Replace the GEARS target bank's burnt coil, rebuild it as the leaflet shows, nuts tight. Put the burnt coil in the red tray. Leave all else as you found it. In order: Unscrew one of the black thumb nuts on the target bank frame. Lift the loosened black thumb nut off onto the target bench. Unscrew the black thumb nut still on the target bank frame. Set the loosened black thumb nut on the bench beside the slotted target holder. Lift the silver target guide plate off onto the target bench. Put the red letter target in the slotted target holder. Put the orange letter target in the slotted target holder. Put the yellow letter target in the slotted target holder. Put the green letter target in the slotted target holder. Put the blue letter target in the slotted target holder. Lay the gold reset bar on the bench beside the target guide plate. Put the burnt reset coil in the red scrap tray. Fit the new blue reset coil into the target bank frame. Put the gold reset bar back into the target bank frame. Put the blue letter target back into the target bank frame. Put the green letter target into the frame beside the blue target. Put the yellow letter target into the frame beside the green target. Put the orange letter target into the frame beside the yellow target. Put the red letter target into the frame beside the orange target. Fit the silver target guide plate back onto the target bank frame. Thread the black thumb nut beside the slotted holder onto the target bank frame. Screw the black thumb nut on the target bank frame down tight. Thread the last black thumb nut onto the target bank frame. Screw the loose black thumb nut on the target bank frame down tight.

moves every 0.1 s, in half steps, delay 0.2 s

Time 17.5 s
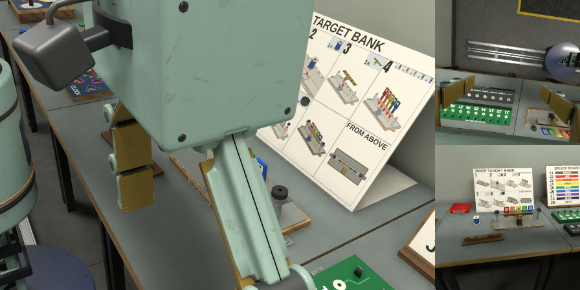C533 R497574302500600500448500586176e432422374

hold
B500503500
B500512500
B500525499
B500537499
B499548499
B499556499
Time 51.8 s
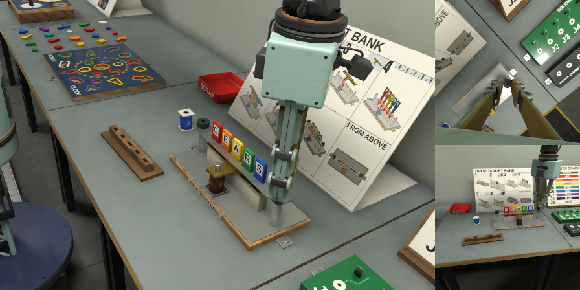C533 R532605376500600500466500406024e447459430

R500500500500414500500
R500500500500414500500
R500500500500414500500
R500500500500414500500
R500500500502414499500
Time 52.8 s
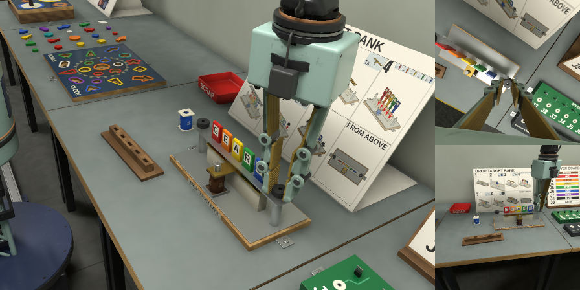C533 R532605376500600500587500450024e446459430

R500500500500412500500
R500500500500414500500
R500500500500414500500
R500500500500414500500
R500500500500414500500
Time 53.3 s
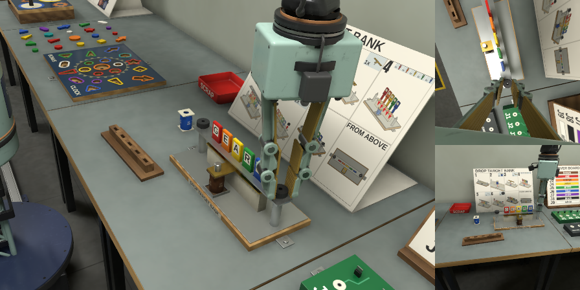C533 R532605376500600500597500525024e446459430

R500500500500414500500
R500500500498414501500
R500500500500414500500
R500500500500414500500
R500500500500414500500
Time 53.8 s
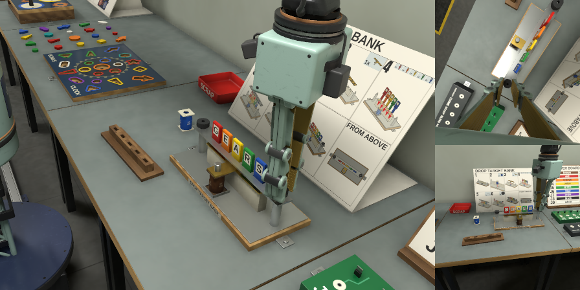C533 R532605376500600500551500586024e446459430

R500500500498412501500
R500502500500412500500
R500502500500414500500
R500502500500414500500
R500502500500414500500
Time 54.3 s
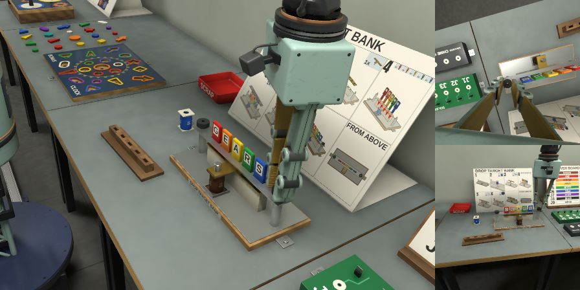C533 R532605376500600500476500597024e446459430

R500502500500414500500
R500502500500414500500
R500502500500414500500
R500502500500414500500
R500502500500414500500
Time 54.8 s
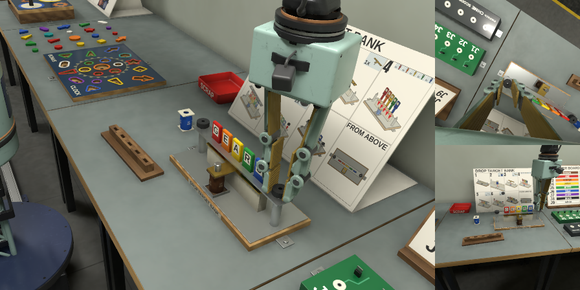C533 R532605376500600500415500553024e446459430

R500502500500414500500
R500502500500414500500
R500502500500414500500
R500502500500414500500
R500502500500414500500
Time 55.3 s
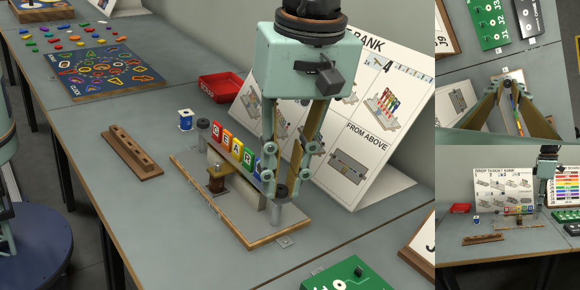C533 R532605376500600500402500479024e446459430

R500502500500424500500
R500502500500454500500
hold
hold
R500502500500502500510
